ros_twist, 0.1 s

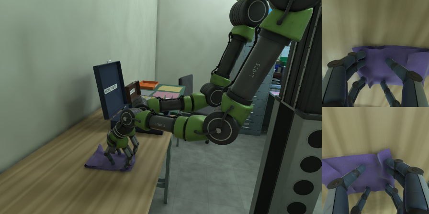R 572 -38 846, -3 9 -100, -100 -1 3, 44, tips 0 -31 145, 12 30 146, -12 30 146. L 570 47 845, -3 -9 -100, 100 1 -3, 44, tips 0 31 146, 12 -30 147, -12 -30 147. Base. Camera 291 768 1356, 14 -94 -31, -99 -16 5

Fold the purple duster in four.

right_twist: {linear: {x: 0.000, y: 0.000, z: 0.000}, angular: {x: 0.00, y: 0.00, z: 0.00}}
right_gripper: {position: 0.044}
right_thumb: {thumb_x: 0.000, thumb_y: 0.000, thumb_z: 0.000}
right_index: {index_x: 0.000, index_y: 0.000, index_z: 0.000}
right_middle: {middle_x: 0.000, middle_y: 0.000, middle_z: 0.000}
left_twist: {linear: {x: 0.000, y: 0.003, z: -0.005}, angular: {x: 0.00, y: 0.00, z: 0.00}}
left_gripper: {position: 0.044}
left_thumb: {thumb_x: 0.000, thumb_y: 0.000, thumb_z: 0.000}
left_index: {index_x: 0.000, index_y: 0.000, index_z: 0.000}
left_middle: {middle_x: 0.000, middle_y: 0.000, middle_z: 0.000}
cmd_vel: {linear: {x: 0.000, y: 0.000}, angular: {z: 0.00}}
